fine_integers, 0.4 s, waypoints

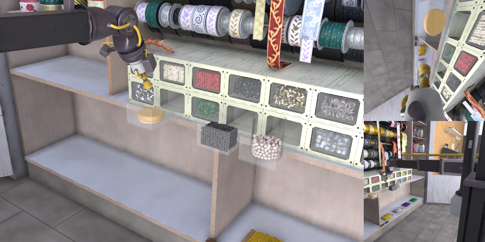R 136 891 719, 4 43 -90, -33 85 40, 40. Camera 773 153 1041, -53 75 -40, 81 59 1
13617,89103,71933,-4886,29134,6553,4000

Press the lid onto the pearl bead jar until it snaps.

6498,99045,63281,-7723,30433,-62,4000
